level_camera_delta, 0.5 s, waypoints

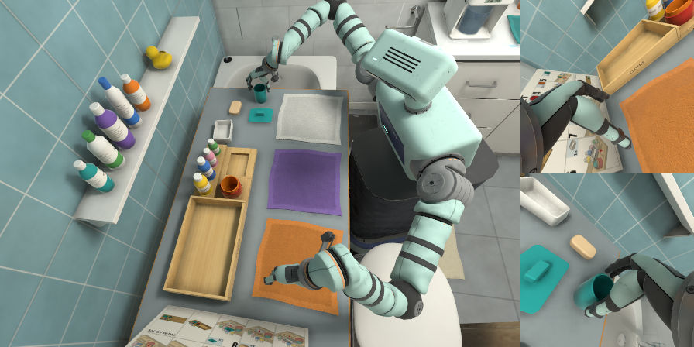R -98 826 880, 0 100 0, -95 0 31, 68, tips 13 -1 105, 18 79 106, 3 79 105. L -14 744 114, 0 100 0, 100 0 2, 78, tips 12 7 104, 17 -82 106, 3 -85 105. Base. Camera 1693, -10 86 49, 99 11 0

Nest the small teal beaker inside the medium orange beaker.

R500500500500500500487t500507500i500495500m500491500 L500500500500500500499t500499500i500496499m500500500 B500500500
